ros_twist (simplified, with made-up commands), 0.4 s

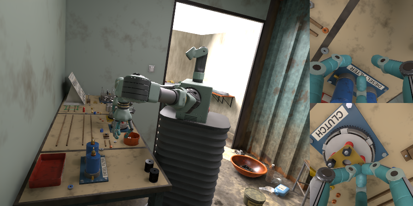R 529 -14 98, 1 0 -100, 53 85 0, 0, tips 0 -7 144, 7 4 145, -7 4 145. L 351 309 127, 0 0 -100, -97 -25 0, 37, tips 0 27 147, 23 -13 147, -23 -13 147. Base. Camera -29 1157 550, 24 -94 -24, -95 -28 13

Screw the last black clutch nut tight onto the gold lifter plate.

right_twist: {linear: {x: -0.001, y: -0.001, z: 0.005}, angular: {x: -0.01, y: 0.00, z: 1.08}}
right_gripper: {position: 0.019}
right_thumb: {thumb_x: 0.000, thumb_y: -0.014, thumb_z: 0.004}
right_index: {index_x: 0.017, index_y: 0.009, index_z: 0.007}
right_middle: {middle_x: -0.017, middle_y: 0.011, middle_z: 0.006}
left_twist: {linear: {x: 0.000, y: 0.000, z: 0.000}, angular: {x: 0.00, y: 0.00, z: 0.00}}
left_gripper: {position: 0.038}
left_thumb: {thumb_x: 0.000, thumb_y: 0.000, thumb_z: 0.000}
left_index: {index_x: 0.000, index_y: 0.000, index_z: 0.000}
left_middle: {middle_x: 0.000, middle_y: 0.000, middle_z: 0.000}
cmd_vel: {linear: {x: 0.000, y: 0.000}, angular: {z: 0.000}}
